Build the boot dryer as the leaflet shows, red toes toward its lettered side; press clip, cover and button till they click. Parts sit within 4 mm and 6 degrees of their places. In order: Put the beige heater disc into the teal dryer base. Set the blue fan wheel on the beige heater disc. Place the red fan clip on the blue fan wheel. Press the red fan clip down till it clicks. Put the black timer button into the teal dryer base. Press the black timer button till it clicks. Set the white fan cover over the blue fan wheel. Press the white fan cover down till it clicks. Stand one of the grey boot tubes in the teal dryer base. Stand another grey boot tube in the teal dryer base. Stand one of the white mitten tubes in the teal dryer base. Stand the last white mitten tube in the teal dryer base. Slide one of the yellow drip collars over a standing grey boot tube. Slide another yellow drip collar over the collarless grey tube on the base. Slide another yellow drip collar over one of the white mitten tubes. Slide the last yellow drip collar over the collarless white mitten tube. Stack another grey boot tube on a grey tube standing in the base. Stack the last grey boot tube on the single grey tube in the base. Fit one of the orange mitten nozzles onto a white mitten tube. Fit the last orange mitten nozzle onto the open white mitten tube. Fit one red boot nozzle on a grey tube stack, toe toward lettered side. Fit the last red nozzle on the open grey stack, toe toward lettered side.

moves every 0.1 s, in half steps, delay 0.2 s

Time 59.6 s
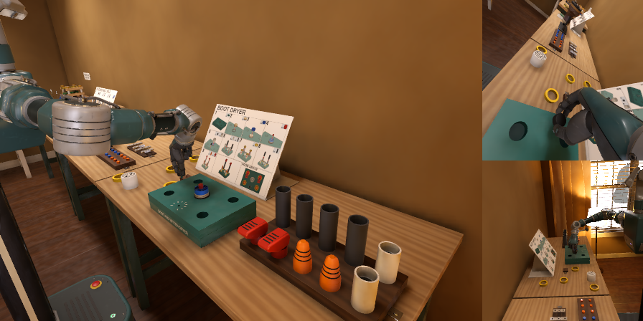C522 R444595468500600500454500589020t515529624i525562626m506564625r490541557l479541552e420528379

R510498402
R510498409r499501499
R506504422
R506510437e473492479
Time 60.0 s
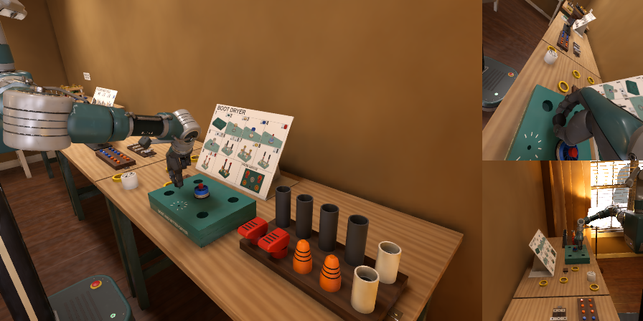C522 R446594449500600500454500589020t515529624i525562626m506564625r490542556l478541551e412523371

R503516457
R502518475
R499512491
hold
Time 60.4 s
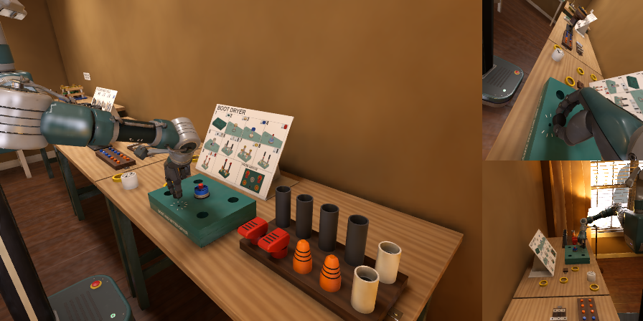C522 R448597437500600500454500589020t515529624i525562626m506564625r490542556l478542551e406520366

hold
hold
R498502499499500502500
R498504499496500505500
R497506501
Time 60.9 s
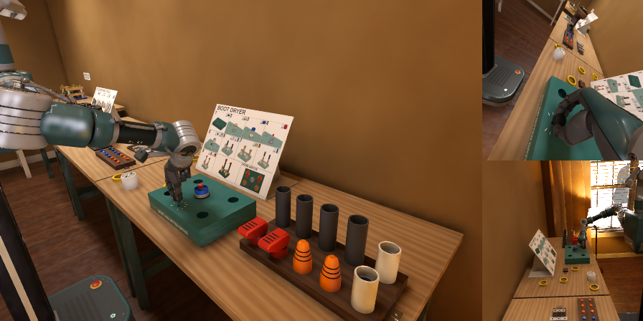C522 R448598436500600500454500589020t515529624i525562626m506564625r490542556l478542551e406520366

R497508501
R498508499
R497508501
R497508501
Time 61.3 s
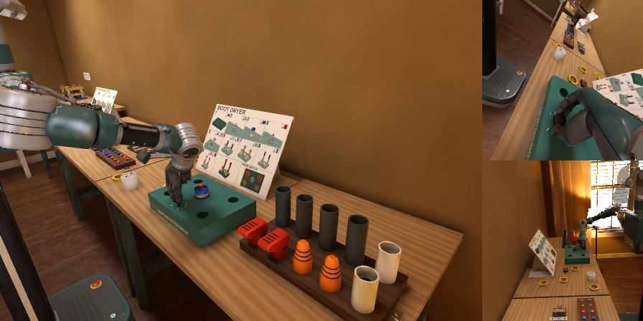C522 R448600436498600498454500589020t515529624i525562626m506564625r490542556l478542551e408521367

R497508501
R497508501
R498508499
R498508499
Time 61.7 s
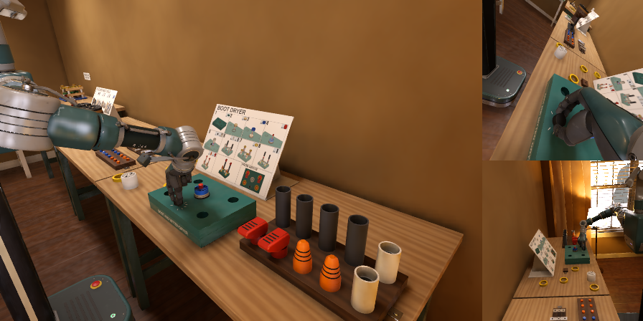C522 R448602436498600498454500589020t515529624i525562626m506564625r490542556l478542551e408521368

R497506501
R497504501
Rt503517496i498490497m499493498r500501500
Rt504519494i497489496m499492497
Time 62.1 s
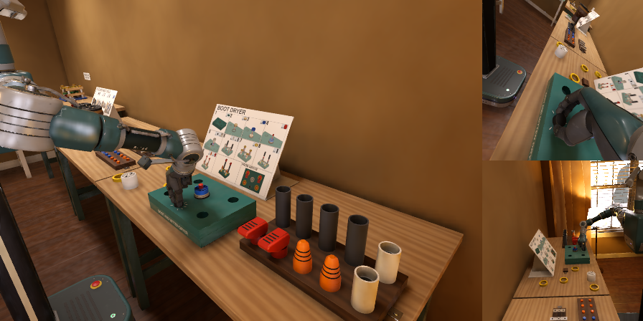C522 R448603436498600498454500589020t515528624i525562625m506564625r490542556l478542551e409522368

Rt504522494i497488496m500491497
Rt503517495i498490497m500493497
Rt500506499i500497499m500498499
R498500499t499499500i501500500m500501500
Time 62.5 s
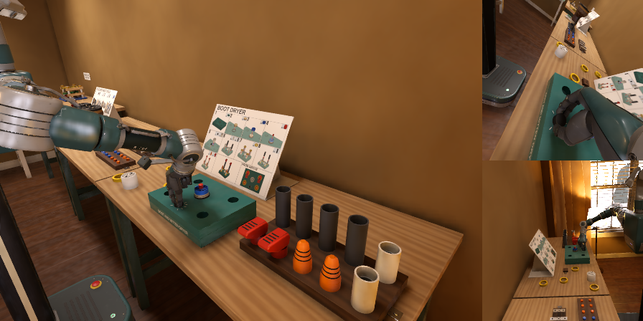C522 R448603436498600499454500589019t516529624i524562626m506564624r490543556l478542551e409522368

Rt499499500i500501500m500502500
Rt500498500i500502500m500502500
R496492501t500498500i500502500m500502500
R496482501503500499500t500496500i500506500m500504501r500499501l500499501
R497478501t500497500r500500503
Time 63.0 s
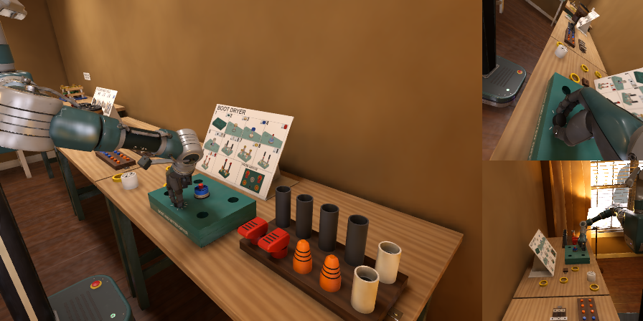C522 R448603436498600498454500589024t515526624i525565626m506566624r490543556l478542551e408521368

R497482501501500498500i499504500r500499504l501498505
R497488503r500499503l501499504
R494492506501500498500r500497504l501498504
R491496516r500498504l501499503
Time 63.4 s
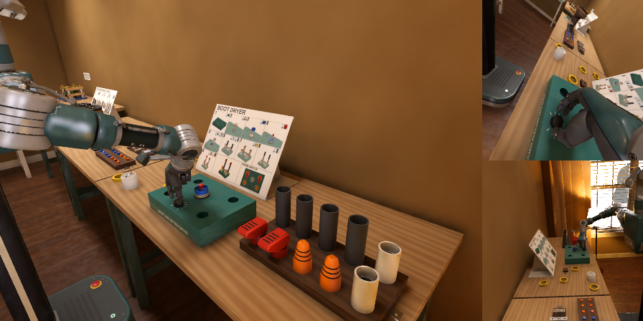C522 R448600436499600499454500589032t515523624i524570626m506570625r490542559l478540553e407521367

R486498523501500498500r500498503
R486498523r500500502l500500502
R490500518r500500502
R495510509
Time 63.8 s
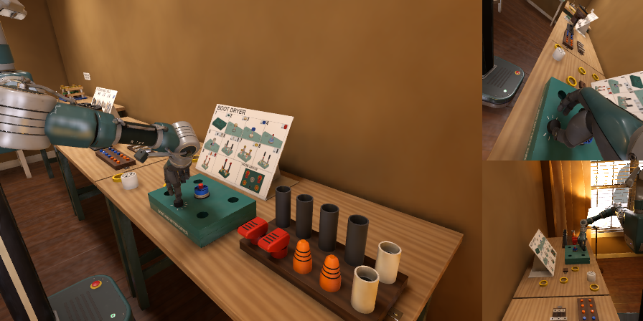C522 R446599439500600500454500589032t515523624i524570626m506570625r490540564l479538558e407521367

R497520503r500501501l500501501
R497522501
R496530499t499501500
R496538499
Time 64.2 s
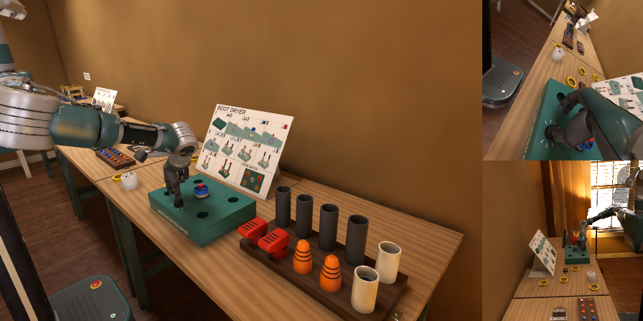C522 R445600442500600500454500589033t516522624i524570626m506570625r490540565l478538559e408521368

R496542499
R496542499t499502501
R498540499
R496526499
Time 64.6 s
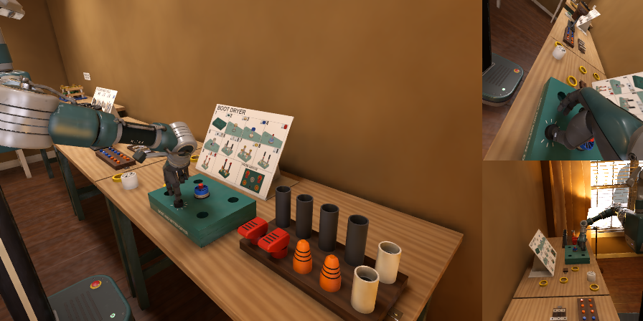C522 R445601442502600498455503589032t516523623i524570626m506570625r490541566l478539560e409521368

R496512501t498501502
R496498501
R495486503
R495486503
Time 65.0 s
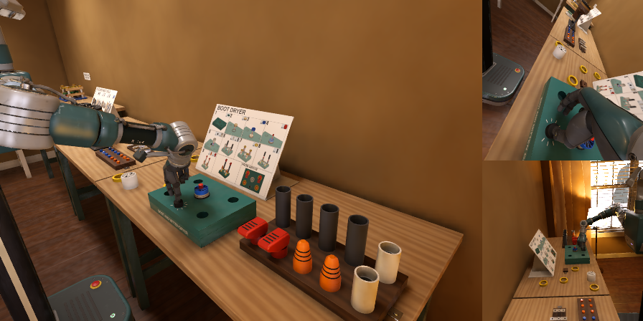C522 R446600441501600497454503589031t516524624i524570626m506570625r490541566l478539560e409521368

R495490503t500499500
hold
hold
R495482503t501499500i500501500m500501500
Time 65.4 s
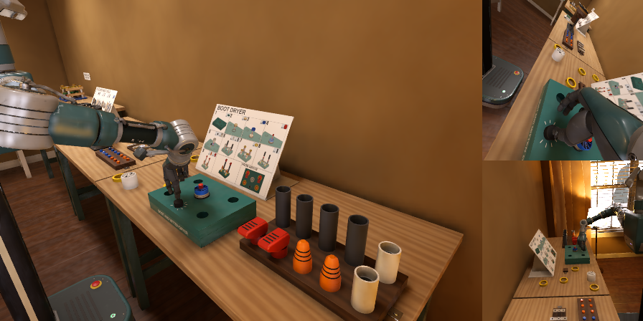C522 R445598442500600500454500589031t514524625i524570626m506570625r490541566l478539560e408521367

R489466509t501493500i500506500m500507500
R470466528501496498500t501488500i500512500m500512500
R451474549500494500500t500484500i500516500m500516500
R434488567500492500500t500487500i500513500m500513500
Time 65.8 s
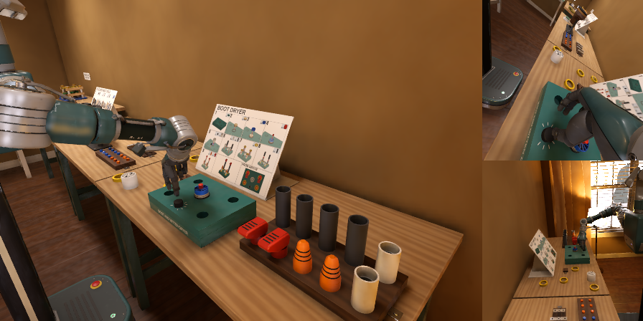C522 R444594443500600500454500589040t515520625i524574626m506574625r490541566l478539560e407520366

R427500575500490500500t500492499
R425506577500490500500
R423508576500492500500
R422508578502492501500
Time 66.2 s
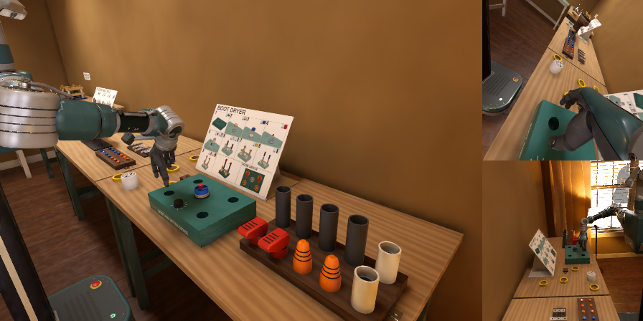C522 R432592456500600500449500586068t515505625i524589626m506589626r490541566l478539560e410521369

R422506578502490501500
R423506576500490500500
R423508576500492500500e550534560
R422508578502492501500
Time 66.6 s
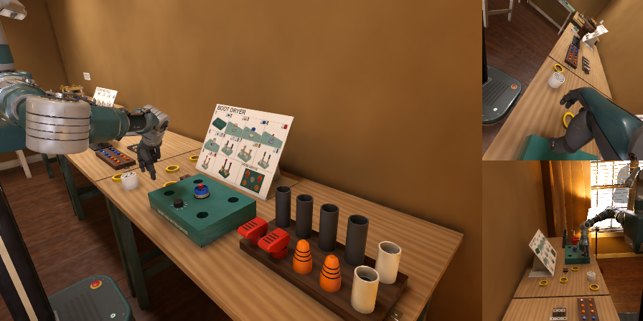C522 R415594472500600500443500582070t515504624i524589626m506589625r490541566l478539560e418527377

R425506577503490499500
R426508573500490500500
R430510568500492500500
R442514557500494500500
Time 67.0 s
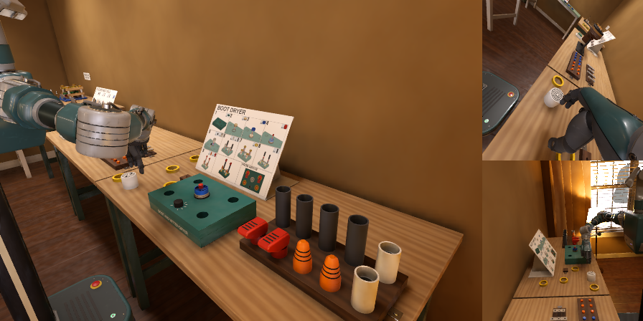C522 R399595489500600500437500578070t515504624i524589626m506589625r490541566l478539560e430536393

R454516546502496501500
R467520531502496501500
R480522517e503514524
R489514507e501504509
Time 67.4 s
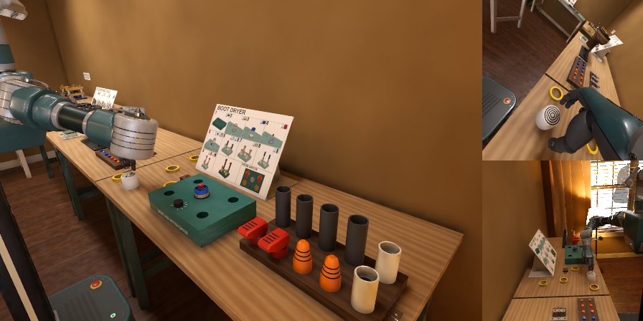C522 R387598502500600500434500575070t515504624i524589626m506589625r490541566l478539560e436544411

R495504503501500498500e501498503
hold
hold
R498512499
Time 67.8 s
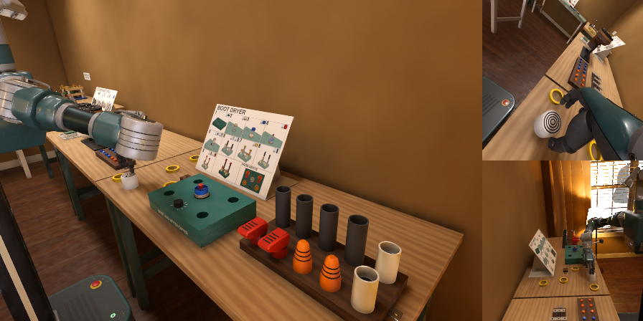C522 R384601504500600500433500574070t515504624i524589626m506589625r490541566l478539560e437546415

R496526499
R496536499
R496538499
R496534499
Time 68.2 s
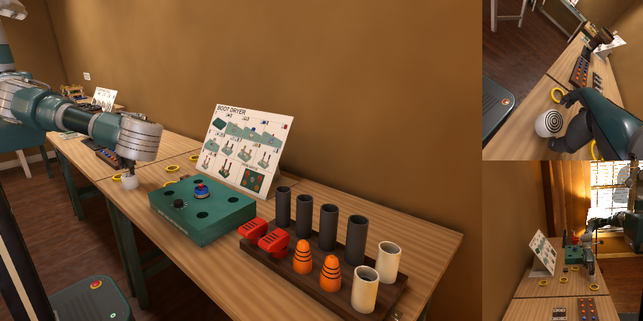C522 R384605504500600500433500574070t515504624i524589626m506589625r490541566l478539560e436548415

R498524499
R498512499
R498504499
hold
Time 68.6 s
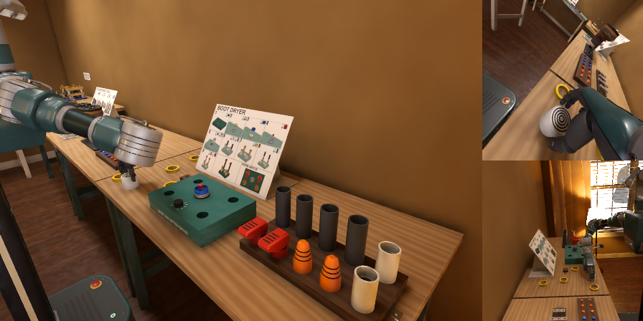C522 R384612504500600500433500574070t515504624i524589626m506589625r490541566l478539560e435550415

hold
Rt500505500i500499500m500497500
R496502501t500507500i500497500m500495500
hold
Rt500505500i500497500m500495500
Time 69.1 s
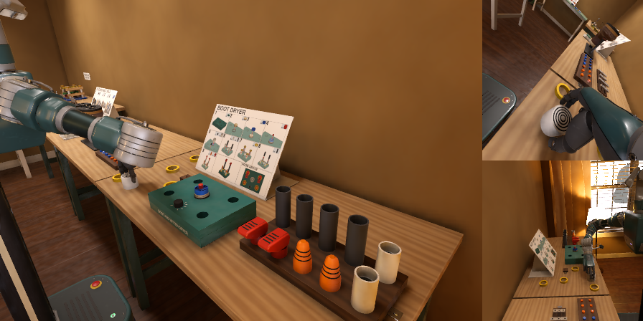C522 R384612504500600500433500574065t515508624i524588626m506587626r490541566l478539560e435551415

R498500499t500504500i500497500m500495500
Rt500504500i500497500m500495500
Rt500499500i500497500m501500500
R498496499i500496499
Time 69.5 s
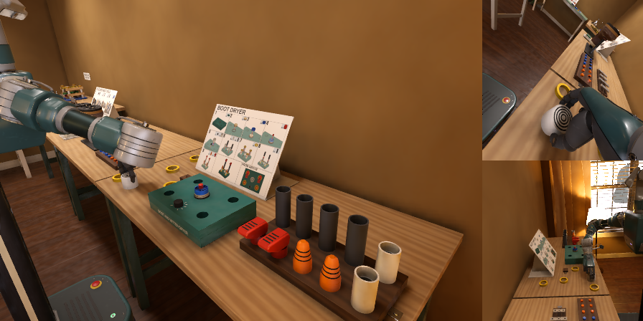C522 R384612504500600500433500574056t515512624i524584626m506582626r490541566l478539560e435551415

R501482498
R506466494i500499500
R527456481500502500500t501513499i500496500m499494499r500500499l501500499
R548452467500506500500t501525496i499490499m499488497r500500497l501500497
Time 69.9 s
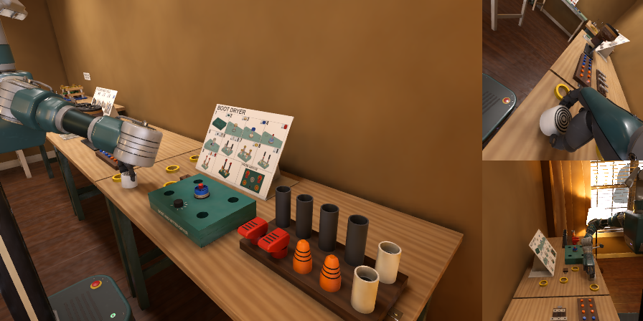C522 R385609503500600500433500574057t515510624i524582625m507583626r490541566l478539560e435549413

R565458454500508500500t502533493i499484498m499484496
R576466447500508500500t502531493r500500497l501500497
R583470445500508500500t502532493i498482498m500483496r500500497
R585472443498508499500l500500498
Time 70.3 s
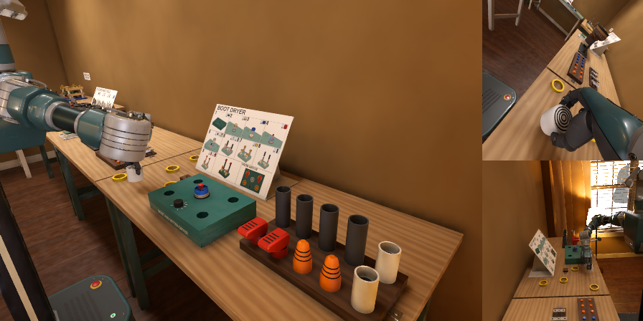C522 R396601495500600501436500577052t515514624i524581625m506581625r490540563l479539557e433542403

R585472443498508499500r500500497l500500498
R583472443500508500500
R584472443500508500500r500501497l500501498
R583472445498508499500
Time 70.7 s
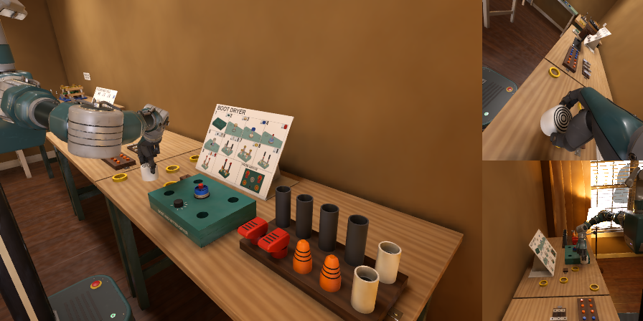C522 R415594483500600501441500581052t515514624i523580626m506580625r490540560l479539554e426533387

R583472445498508499500
R583472443500508500500t502533492r500501498l500501499
R584472443500508500500
R581472444498508499500
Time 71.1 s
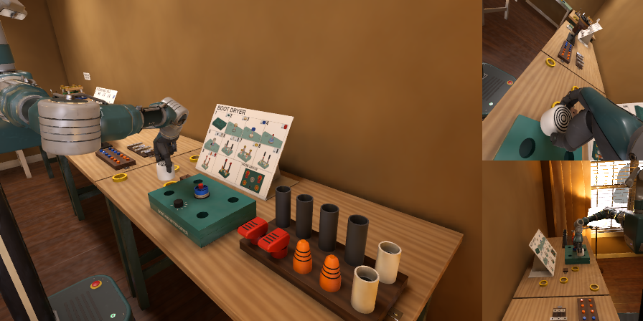C522 R436588469500600501447499585052t515514624i523580626m506580625r490541557l478541552e419527377

R580472446498508499500r499501499l500501499
R575476449498508499500
R565484456
R551494464500504500500
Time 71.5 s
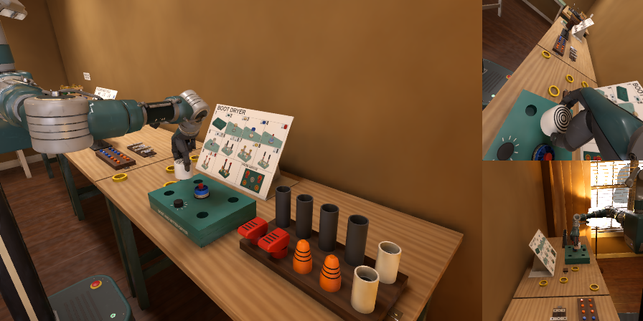C522 R454582457500600500452500588052t515514624i523580626m506580625r490542556l478542551e418526376

R535506476
R522512484499504497500
R509510492
hold
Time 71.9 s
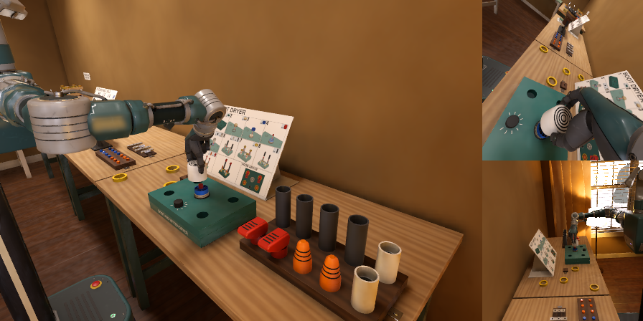C522 R463582451499600501454499589052t515514624i523580626m506580625r490543556l478542551e418526377

hold
hold
R496500501501500498500
R495502503502500492500
R495506503502500492500
